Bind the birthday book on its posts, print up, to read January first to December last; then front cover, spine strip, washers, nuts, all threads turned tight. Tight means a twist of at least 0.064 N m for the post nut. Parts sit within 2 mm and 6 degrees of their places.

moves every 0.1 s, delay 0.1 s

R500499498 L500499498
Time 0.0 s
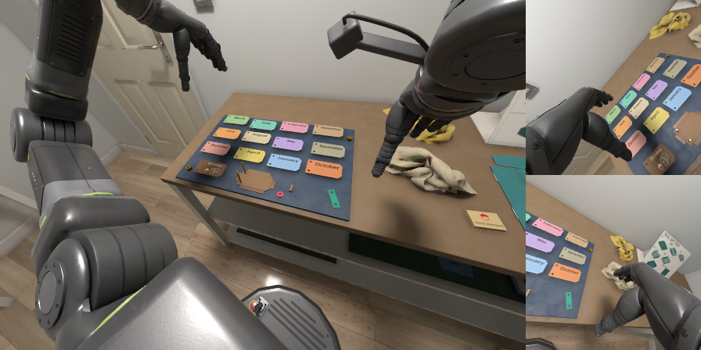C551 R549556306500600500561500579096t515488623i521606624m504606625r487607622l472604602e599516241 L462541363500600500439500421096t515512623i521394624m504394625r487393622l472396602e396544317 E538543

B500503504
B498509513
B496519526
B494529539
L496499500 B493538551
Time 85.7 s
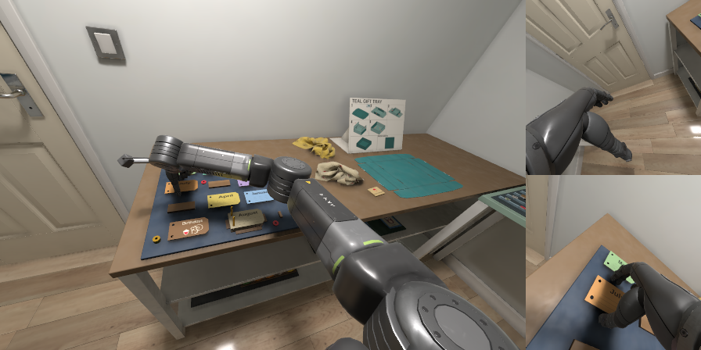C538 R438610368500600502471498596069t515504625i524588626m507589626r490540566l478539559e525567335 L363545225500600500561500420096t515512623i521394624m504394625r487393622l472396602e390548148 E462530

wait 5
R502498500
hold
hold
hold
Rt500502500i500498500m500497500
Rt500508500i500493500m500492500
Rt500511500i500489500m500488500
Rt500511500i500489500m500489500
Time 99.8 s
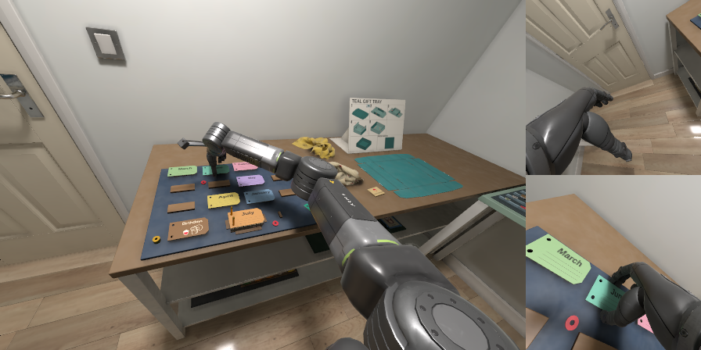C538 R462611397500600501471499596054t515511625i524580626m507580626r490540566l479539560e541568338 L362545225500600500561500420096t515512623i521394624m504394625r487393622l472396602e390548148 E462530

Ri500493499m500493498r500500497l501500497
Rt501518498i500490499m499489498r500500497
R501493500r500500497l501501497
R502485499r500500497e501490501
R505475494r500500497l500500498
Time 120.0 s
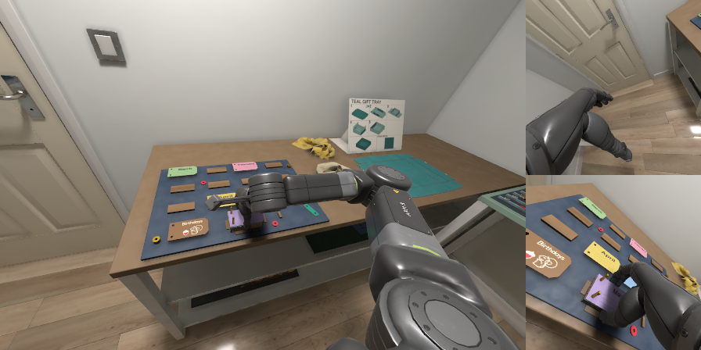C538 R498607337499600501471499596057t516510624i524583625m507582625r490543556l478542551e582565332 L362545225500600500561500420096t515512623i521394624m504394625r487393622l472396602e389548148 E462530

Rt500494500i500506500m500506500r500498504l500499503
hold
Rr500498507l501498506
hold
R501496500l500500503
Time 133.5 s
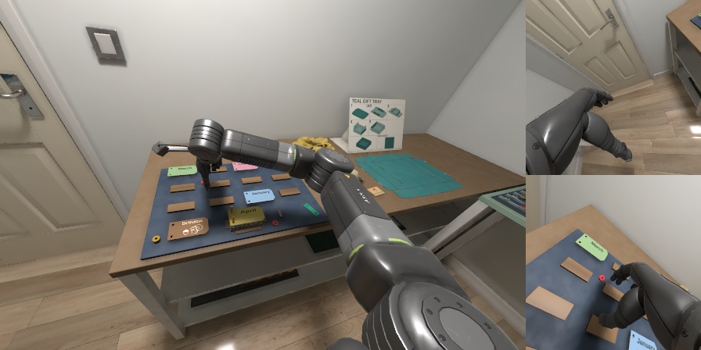C538 R462597365502600501472500596069t515504624i524589625m507588625r490541566l478539560e549562339 L362545225500600500561500420096t515512623i521394624m504394625r487393622l472396602e390548148 E462530

R454507538501500502500e452500494
R454507538e448499491
R456507537e446498487
R459507534e445496482
R466505529
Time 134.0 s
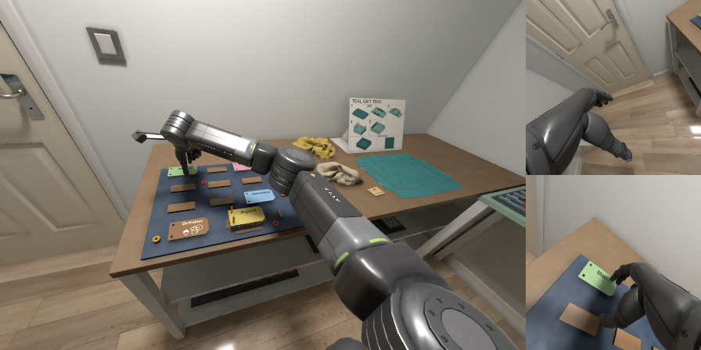C538 R440600383501600500472500596069t515504624i524589625m507588625r490541566l478539560e525561336 L362545225500600500561500420096t515512623i521394624m504394625r487393622l472396602e390548148 E462530

R475503521
R485502514
hold
R500500503501500501500
hold
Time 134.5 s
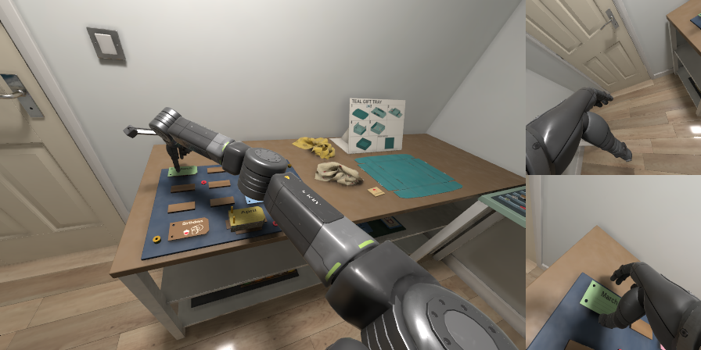C538 R431602391500600501472499596069t515504624i524589625m507588625r490541566l478539560e508559328 L363545225500600500561500420096t515512623i521394624m504394625r487393622l472396602e390548148 E462530

hold
R501499499
hold
hold
hold
hold
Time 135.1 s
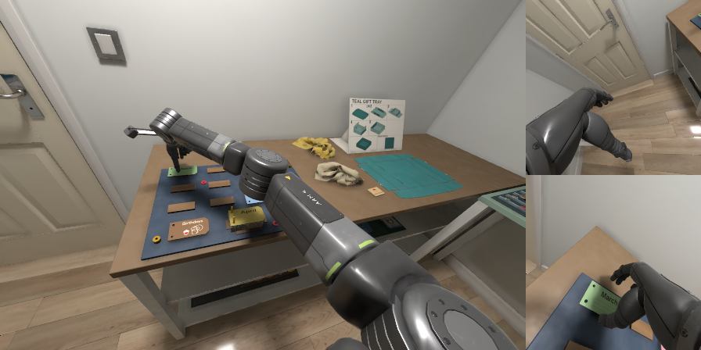C538 R431602391500600501471499596069t515504624i524589625m507588625r490541566l478539560e508559329 L363545225500600500561500420096t515512623i521394624m504394625r487393622l472396602e390548148 E462530

hold
hold
R502498499
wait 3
R502504500
R502510499
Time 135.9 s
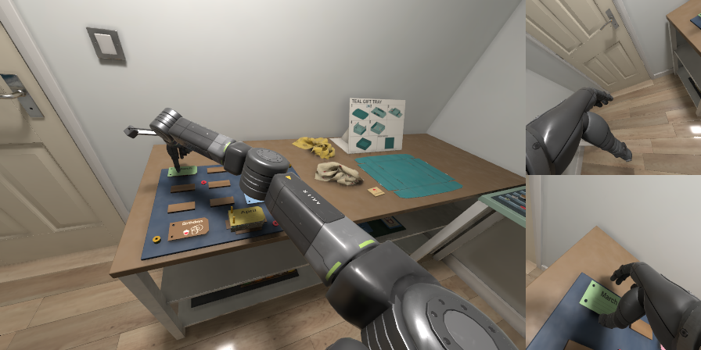C538 R431602391500600501471499596069t515504624i524589625m507588625r490541566l478539560e508559329 L363545225500600500561500420096t515512623i521394624m504394625r487393622l472396602e390548148 E462530

R502516499
R502517500
R502516500
R502513500
R502508499
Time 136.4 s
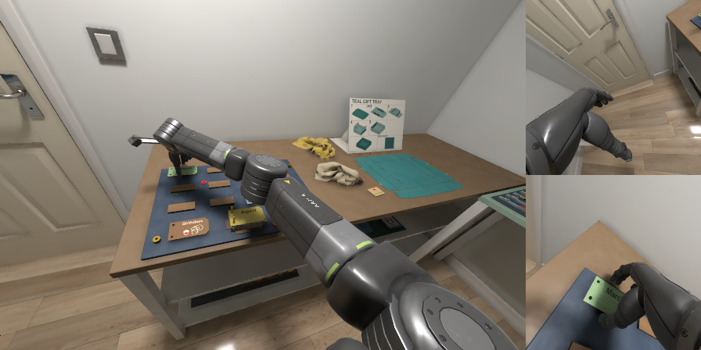C538 R431610391500600501471499596069t515504624i524589625m507588625r490541566l478539560e509563329 L363545225500600500561500420096t515512623i521394624m504394625r487393622l472396602e390548148 E462530

hold
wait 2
Rt500506500i500494500m500494500
Rt500512500i500489500m500489500
Rt500512500i500488500m500488500
Rt500501500i500499500m500499500
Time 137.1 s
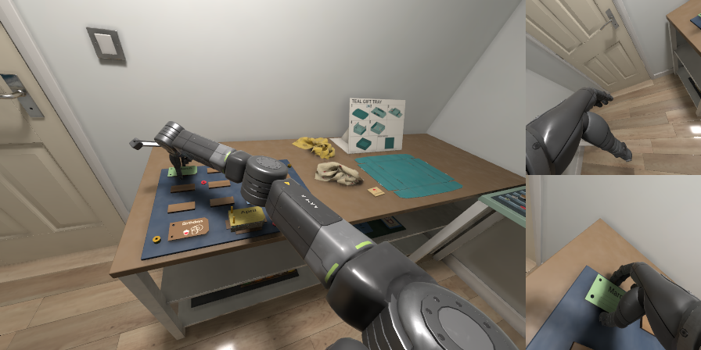C538 R431611391500600501471499596055t515511624i524581625m507581626r490541566l478539560e509564329 L363545225500600500561500420096t515512623i521394624m504394625r487393622l472396602e390548148 E462530

Rt501507500i499499500m499498499r500500499l501500499
Rt501515498i499496499m499496498r500500497l501500497
Rt501518498i499493499m499493498
Ri500492499m500492498r500500497
R501495500t500517498i500489499m500489498r500500497l501500498
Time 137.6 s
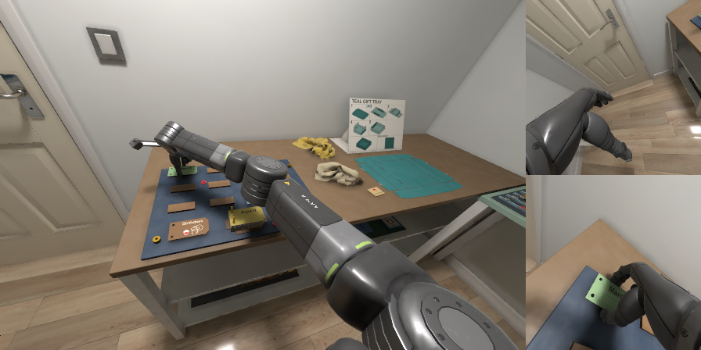C538 R431611391500600501471499596053t515513624i523582625m506582625r490541564l479539557e509564329 L363545225500600500561500420096t515512623i521394624m504394625r487393622l472396602e390548148 E462530

R501487500l501500498
R505478497m500490499r500500497l500500498
R513471491l500500498
R524473483i499491499r500501497l500500498e536492518
R536480474
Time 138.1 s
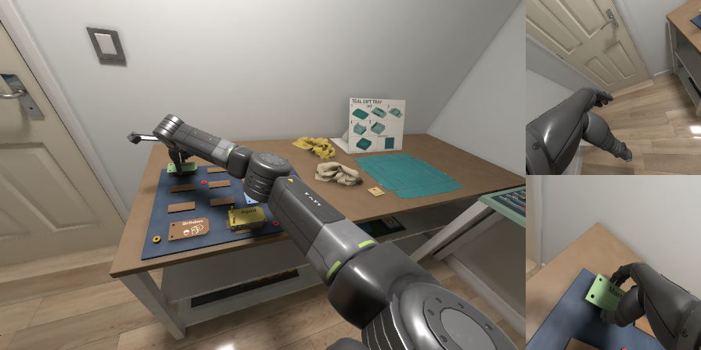C538 R433605390500600502471498596053t515513624i524580625m507581625r490540560l479540554e512562331 L363545225500600500561500420096t515512623i521394624m504394625r487393622l472396602e390548148 E462530

R546488468r500501498l500501498
R551492464
R551492463r500501498
R551493462e553500506
R551493463r499501499l500501499e551498503
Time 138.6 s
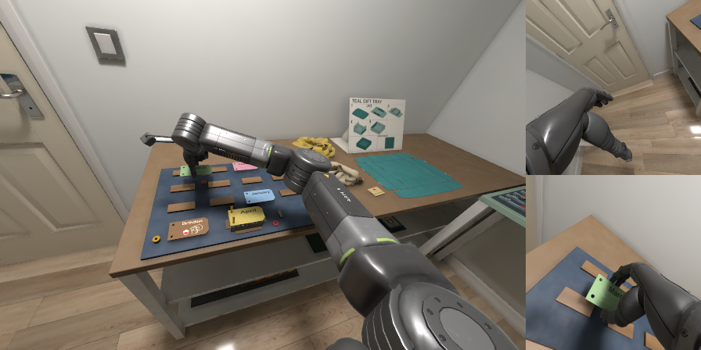C538 R452598375499600502472498596053t515513624i524580625m507581626r490542557l479541552e538563339 L363545225500600500560500420096t515512623i521394624m504394625r487393622l472396602e390548148 E462530

R551493464e549497500
R551494463e547499497
R551495463e546498494
R551497463e546498492
R551499463e546498489
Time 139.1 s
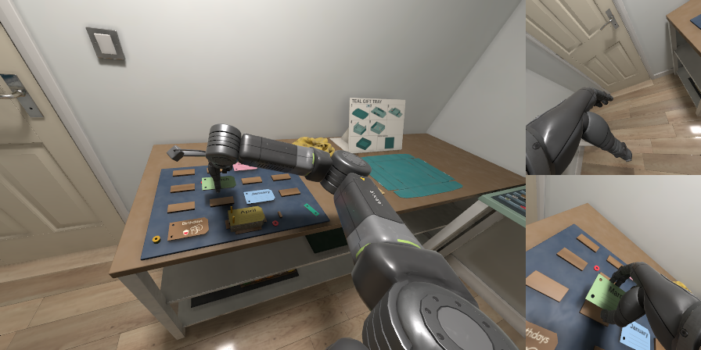C538 R476595358499600502471498596053t515513624i524580625m507581626r490542556l478542551e562562338 L362545225500600500560500420096t515512623i521394624m504394625r487393622l472396602e389548148 E462530

R550500464e544497487
R547501466e543496485
R541503470
R529505479
R518506487
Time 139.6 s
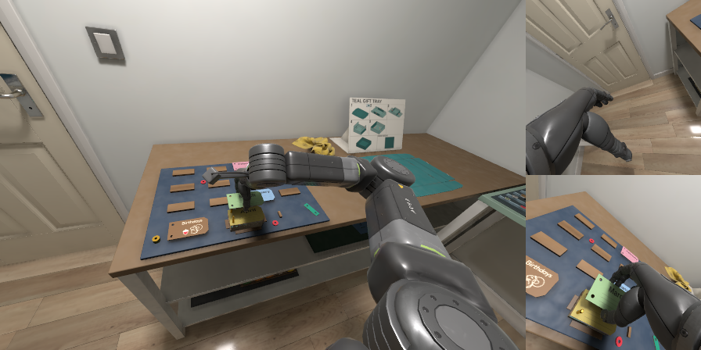C538 R498595341499600502472498596053t515513624i524580625m507581626r490542556l478542551e583560332 L362545225500600500561500420096t515512623i521394624m504394625r487393622l472396602e389548149 E462530

R508503494
hold
hold
hold
hold
R501500500
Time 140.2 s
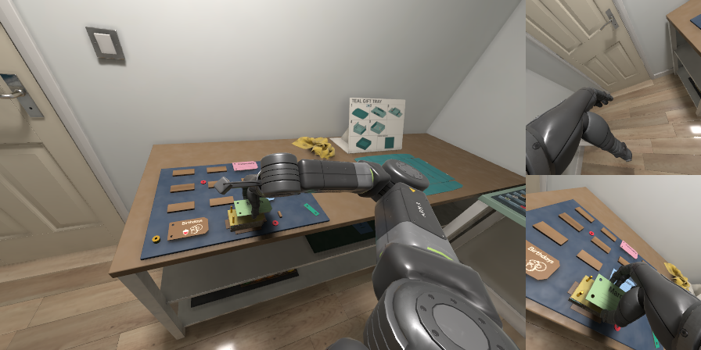C538 R503597338499600501471499596053t515513624i524580625m507581626r490542556l478542551e587560330 L362545225500600500561500420096t515512623i521394624m504394625r487393622l472396602e389548149 E462530

hold
hold
Rt502518498
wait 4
R500499501
hold
hold
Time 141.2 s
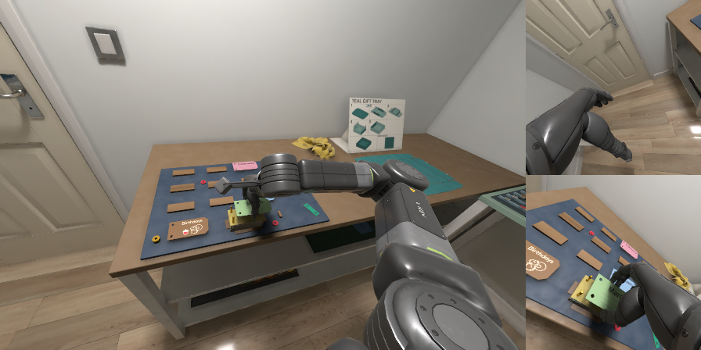C538 R503597338500600501471499596053t515512624i524580625m507580626r490542556l478542551e587560330 L362545225500600500561500420096t515512623i521394624m504394625r487393622l472396602e389548149 E462530

hold
R496500498500500499500
R491500497501499499500
R488501497
R490502497500499499500
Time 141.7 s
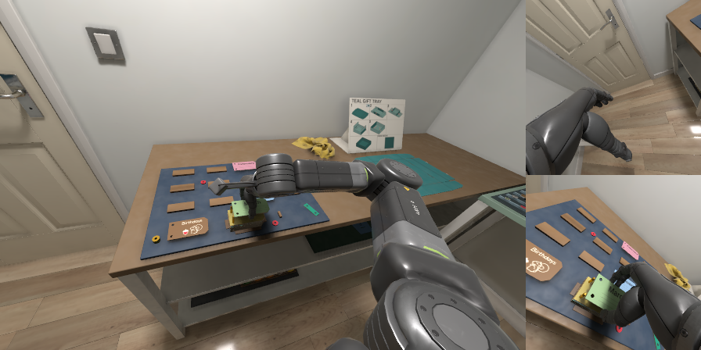C538 R500597338500600502471498596053t515512624i524580625m507580626r490542556l478542551e584561331 L362545225500600500561500420096t515512623i521394624m504394625r487393622l472396602e389548149 E462530

R495503498
R498504499500499500500
R501504500t500518497m500491498
R501503500
R501502500
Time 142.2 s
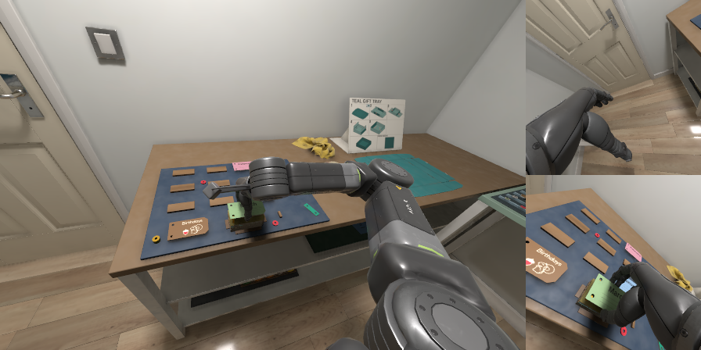C538 R498599337501600502470498595053t515512624i524580625m507580626r490542556l478542551e581562333 L362545225500600500561500420096t515512623i521394624m504394625r487393622l472396602e389548149 E462530

hold
hold
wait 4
R501501499500501500500
R501503499500502499500
R501505499
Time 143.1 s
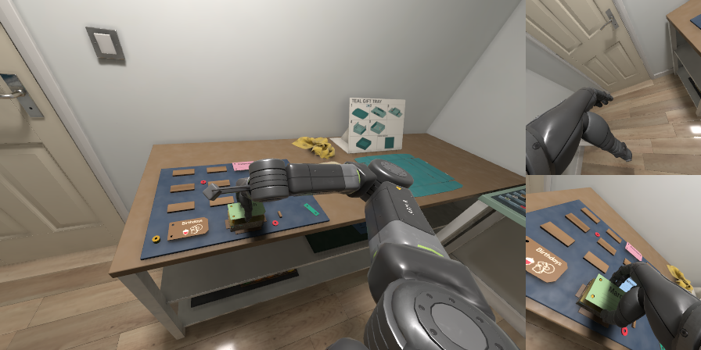C538 R498600337501600502470499595053t515512624i524580625m507580626r490542556l478542551e581562333 L362545225500600500561500420096t515512623i521394624m504394625r487393622l472396602e389548149 E462530

R500504500
hold
hold
R501500500
hold
